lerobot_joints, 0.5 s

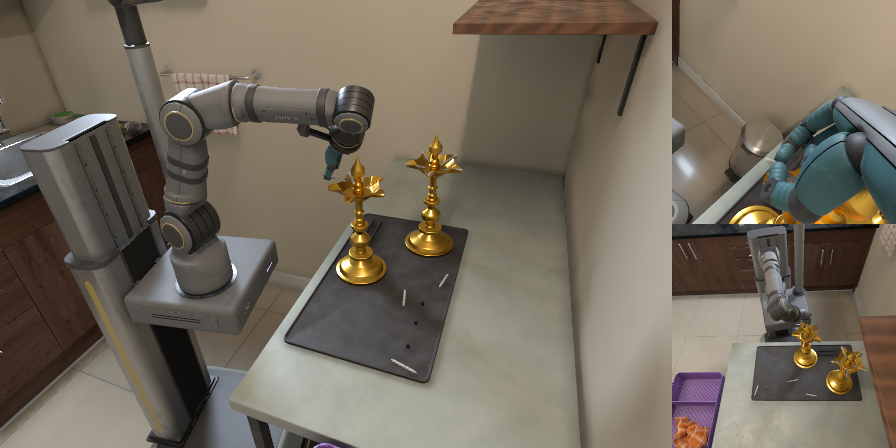R joints 17 9 17 84 32 105 -84, 366 80 259, -32 -6 -95, -8 100 -4, 0, tips 15 31 90, 16 45 92, 6 38 53. Torso joints 466. Base. Camera 579 -703 660, -21 82 -54, 98 21 -6
{"j1.pos": 16.8, "j2.pos": 9.4, "j3.pos": 16.8, "j4.pos": 84.1, "j5.pos": 32.0, "j6.pos": 105.3, "j7.pos": -84.2, "grip.pos": 0, "thumb_x.pos": 14.9, "thumb_y.pos": 31.4, "thumb_z.pos": 90.4, "index_x.pos": 16.3, "index_y.pos": 44.8, "index_z.pos": 91.7, "middle_x.pos": 5.5, "middle_y.pos": 38.0, "middle_z.pos": 53.0, "t1.pos": 465.7, "forward.pos": 0.0, "left.pos": 0.0, "turn_left.pos": 0.0}

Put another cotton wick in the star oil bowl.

{"j1.pos": 16.1, "j2.pos": 11.6, "j3.pos": 17.4, "j4.pos": 84.2, "j5.pos": 31.9, "j6.pos": 104.2, "j7.pos": -85.1, "grip.pos": 0, "thumb_x.pos": 15.7, "thumb_y.pos": 36.2, "thumb_z.pos": 87.8, "index_x.pos": 17.1, "index_y.pos": 40.9, "index_z.pos": 89.6, "middle_x.pos": 5.5, "middle_y.pos": 38.0, "middle_z.pos": 52.9, "t1.pos": 465.7, "forward.pos": 0.1, "left.pos": 0.0, "turn_left.pos": 0.0}
